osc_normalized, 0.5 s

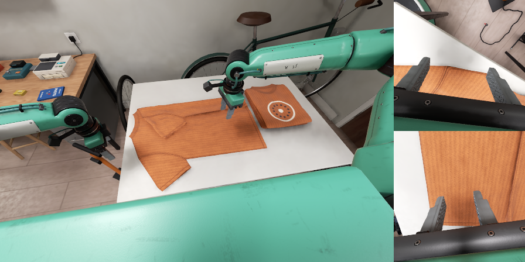R 506 -194 192, -1 0 -100, 98 18 -1, 44. L 438 301 136, -4 0 -100, 93 36 -4, 90. Base. Head -9 56. Camera 125 -10 649, 55 -8 -83, -15 -99 0

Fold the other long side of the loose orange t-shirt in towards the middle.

[-0.204, -0.479, -0.162, 0.009, -0.005, -0.090, 0.31, -0.264, -0.442, -0.044, 0.001, -0.027, -0.185, -0.29, 0.000, 0.000, 0.000, 0.000, 0.000]
